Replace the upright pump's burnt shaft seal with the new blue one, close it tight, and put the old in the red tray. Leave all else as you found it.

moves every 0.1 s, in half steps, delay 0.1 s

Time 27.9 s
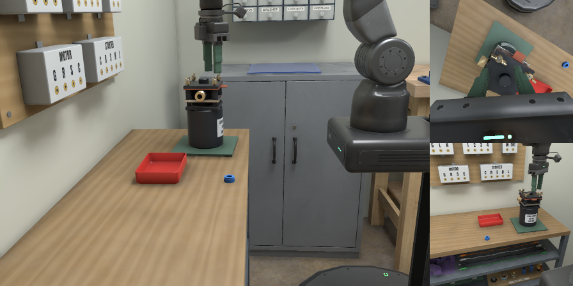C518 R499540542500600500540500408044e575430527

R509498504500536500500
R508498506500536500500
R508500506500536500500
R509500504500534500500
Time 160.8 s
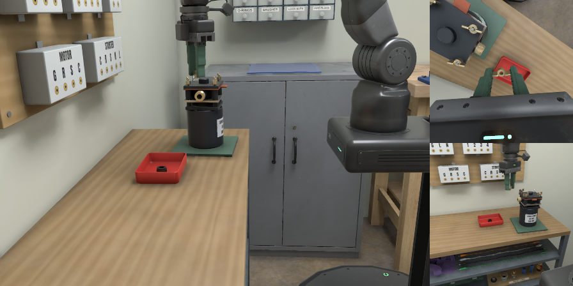C518 R488535515500600499554499416031e569433518

R491472605503466499500
R490484604502468501500
R491496600502470501500
R494510586502474501500
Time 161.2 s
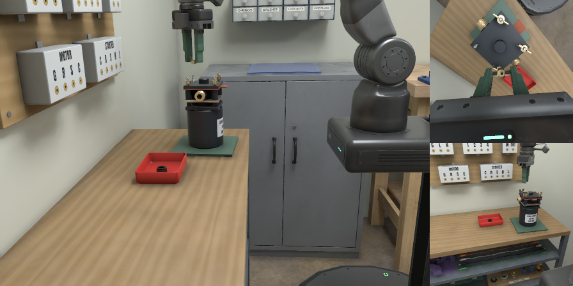C518 R485532537501600500573499431031e568433526

R494520566500480500500
R498524541500488500500
R498524521502494501500
R501514507
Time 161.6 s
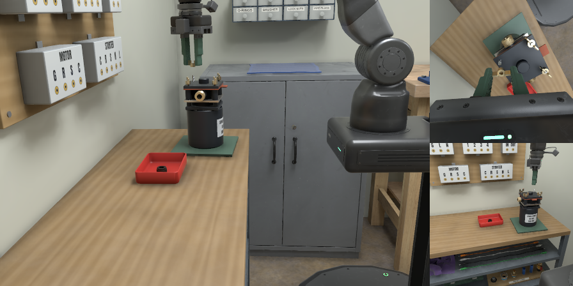C518 R484537547500600500580500439031e564435529

R502504501
hold
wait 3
R504500497
hold
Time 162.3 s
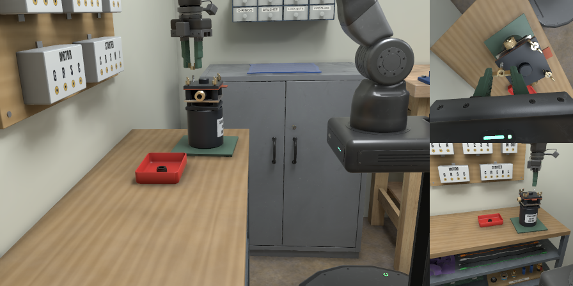C518 R484537547500600500580500439031e564435529

hold
hold
R502508501
R502518501
R503522499
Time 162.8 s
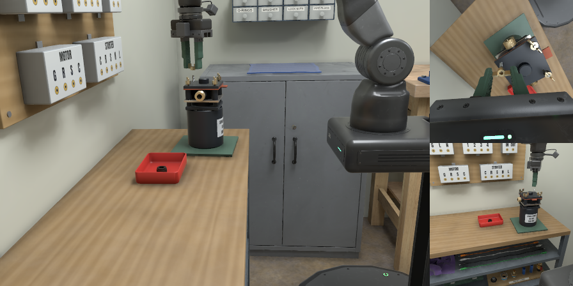C518 R484539547500600500580500439031e563435529

R503518499
R503518499
R502520501499506502500
R502514501500542500500
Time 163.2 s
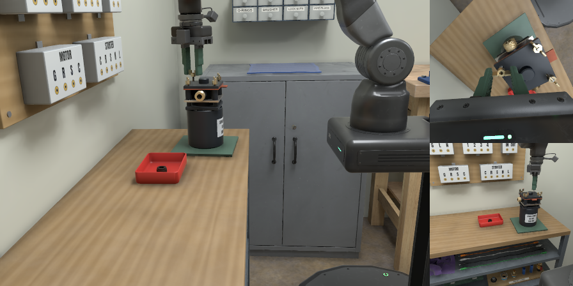C518 R484544547500600500579500439031e561436529

R503504499500582500500
R503500499500602500500
R503500499500598500500
R503500499500562500500
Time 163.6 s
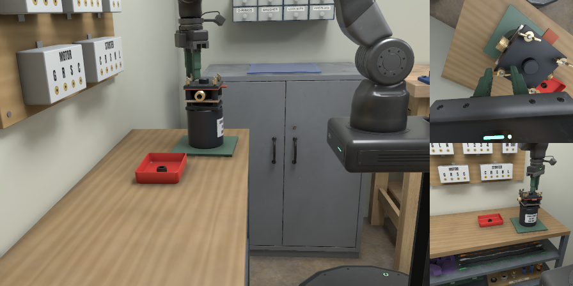C518 R484545548500600500532500405031e560437529

hold
hold
hold
R503500499500500500513
hold
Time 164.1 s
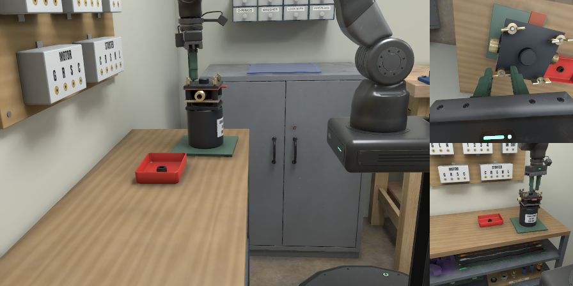C518 R484545548500600500514500401031e560437529

hold
hold
R502490501
R502476501
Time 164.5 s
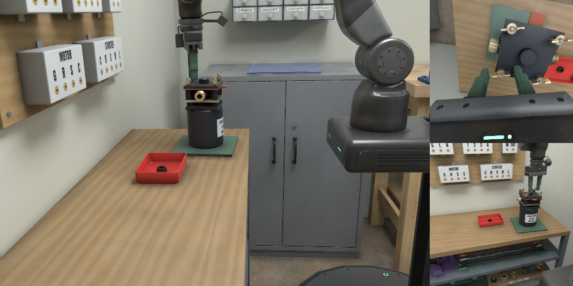C518 R484544547500600500514500401044e561437529

R500472500499500502460
R500478500500496500460
R497486501500490500460
R493492501500482500471
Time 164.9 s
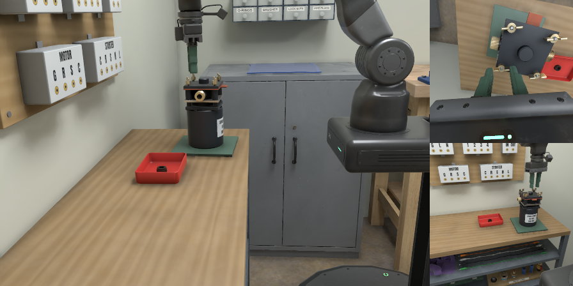C518 R484540548500600500519500402000e562436529

R490496502500474500500
R488500503500466500500
R486500502500462500500
R486500502500462500500
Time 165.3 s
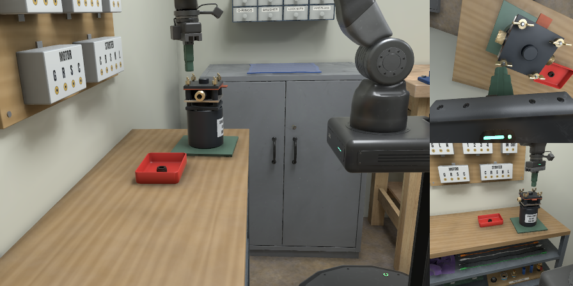C518 R480540548501600500543500410000e560437529

R486498502500466500500
R490498502499474502500
R495506502500484500500
R499516502500492500500
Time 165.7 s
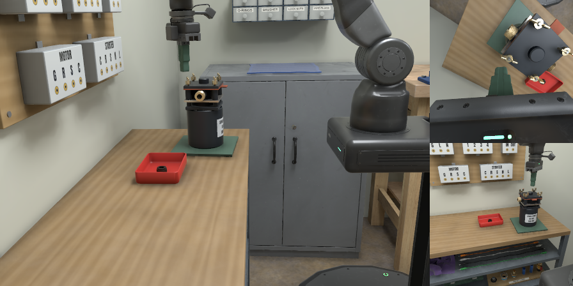C518 R478540549500600500557500418000e558438530

R516518512
R545510535
R565500523
R566498474
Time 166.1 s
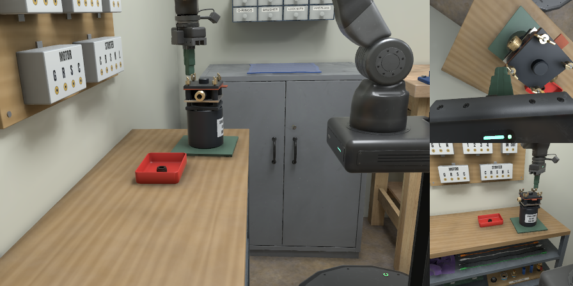C518 R485543553500600499558499419000e562436531

R531498437
R478500431
R440500468
R433500523500498500500
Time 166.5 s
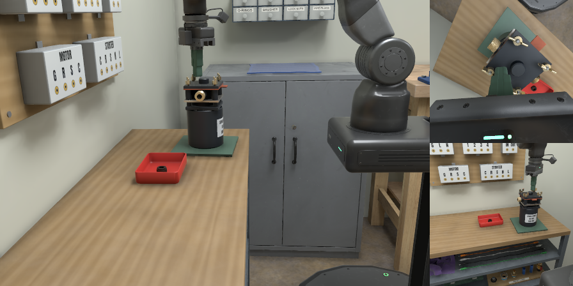C518 R484543542500600500558500419000e561436527

R469500563
R525500568499500502500
R565498531
R572498475
